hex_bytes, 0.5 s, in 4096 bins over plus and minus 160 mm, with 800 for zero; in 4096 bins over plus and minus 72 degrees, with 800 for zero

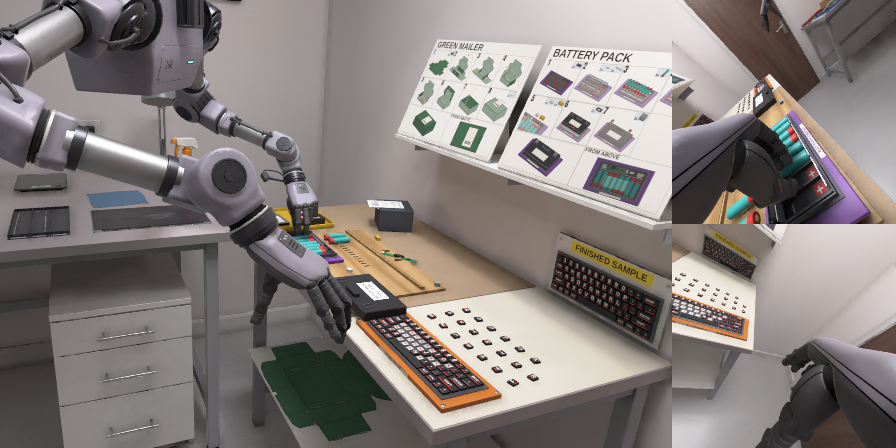R -29 377 696, 0 100 0, 100 0 -10, 96, tips 15 -12 123, 26 105 124, 5 106 125, -16 106 122, -40 102 103. L -76 541 1540, 8 100 -6, -40 8 91, 18, tips 15 -29 125, 22 -62 125, 5 -63 125, -11 -40 63, -27 -38 57. Base. Camera 593, 2 32 95, 100 -6 0

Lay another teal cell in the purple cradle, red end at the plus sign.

80080080080080080000080080080080080080080080080080080080080080080065577B73679B81A811CCC8008008007F97F4807800800800800800800802806810800800800
